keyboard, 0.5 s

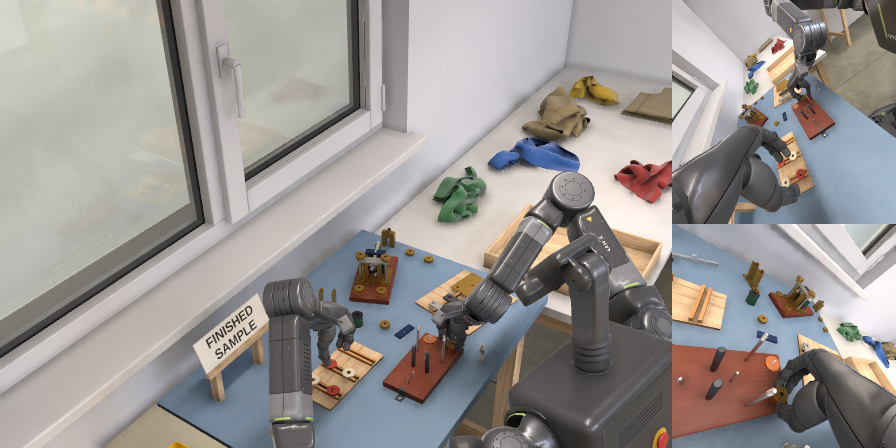R 220 1133 1242, -1 100 0, -35 0 94, 14, tips 9 31 123, 25 60 125, 5 61 124, -10 42 57, -22 41 51. L -37 976 1056, 0 100 0, -55 0 -83, 39, tips 15 -20 125, 24 -74 125, 7 -74 126, -10 -40 66, -22 -39 59. Base. Camera 1167, -2 54 84, 100 4 0

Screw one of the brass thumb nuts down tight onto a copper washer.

R> f1 e8 x14 thumb 3 0 0 middle 1 1 1 ring 0 1 0
